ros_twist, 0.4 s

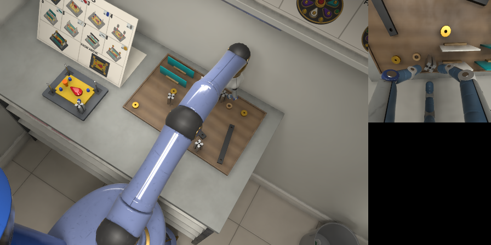R 711 1 940, 7 1 -100, 54 84 4, 39, tips 0 -28 146, 24 13 147, -24 14 147. Base. Camera 38 -134 2079, 38 16 -91, 53 -84 7

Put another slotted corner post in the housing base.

twist: {linear: {x: 0.000, y: 0.005, z: -0.024}, angular: {x: -0.01, y: 0.01, z: 0.00}}
gripper: {position: 0.039}
thumb: {thumb_x: 0.000, thumb_y: 0.000, thumb_z: 0.000}
index: {index_x: 0.000, index_y: 0.000, index_z: 0.000}
middle: {middle_x: 0.000, middle_y: 0.000, middle_z: 0.000}
cmd_vel: {linear: {x: 0.000, y: 0.000}, angular: {z: 0.000}}
